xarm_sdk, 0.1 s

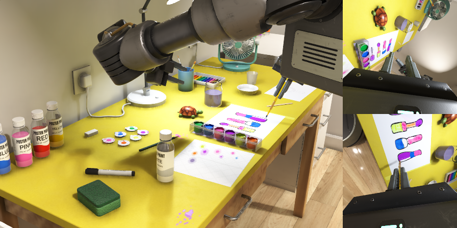R 469 -237 105, 32 14 -94, 86 38 35, 6. L 626 54 178, 5 -88 -47, 27 -44 86, 33. Camera -398 806 591, 75 -53 -40, -57 -82 1
right.set_servo_cartesian([469.4, -237.0, 104.8, 159.8, 0.0, 114.0])
right.set_gripper_position(44)
left.set_servo_cartesian([625.5, 53.5, 178.0, 118.5, 12.3, 9.8])
left.set_gripper_position(254)

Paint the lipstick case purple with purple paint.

right.set_servo_cartesian([462.2, -200.8, 113.2, 159.8, 0.0, 115.9])
right.set_gripper_position(4)
left.set_servo_cartesian([625.4, 53.9, 178.1, 118.4, 12.3, 9.8])
